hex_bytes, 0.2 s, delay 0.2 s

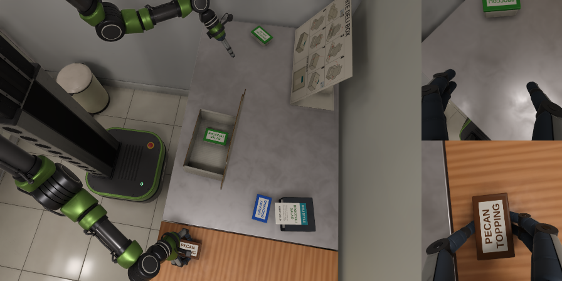R -107 1062 -43, 40 91 -9, -22 0 -98, 48, tips 0 -31 145, 12 34 147, -12 34 146. L 42 991 824, 30 93 19, 50 1 -87, 124, tips 0 71 146, 12 -70 146, -12 -70 147. Base. Camera 1084, -2 94 34, 100 2 0

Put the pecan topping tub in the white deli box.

800800800800800800BC48008008008008008008008008008FE6D189283783474203E800800800800800800800800800800800800
